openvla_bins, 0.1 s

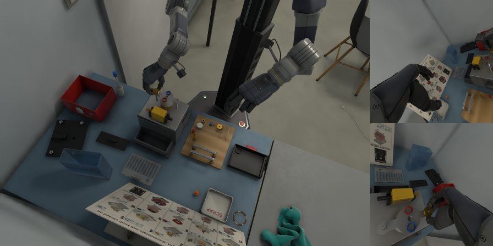R -128 -140 1035, -3 48 88, -93 32 -20, 15, tips 10 29 124, 23 61 124, 6 55 125, -10 41 58, -21 41 53. L 171 -53 781, -26 57 78, 84 -26 47, 64, tips 15 -7 125, 24 -86 126, 7 -86 126, -10 -41 66, -21 -39 59. Base. Camera 1068, 4 -48 -88

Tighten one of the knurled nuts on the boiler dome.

128 128 127 128 132 135 0 128 128 128 128 128 128 128 128 128 128 128 128 128 128 128 128 128 128 128 128 128 171 128 128 128 128 128 128 128 128 128 128 128 128 128 128 128 128 128 128
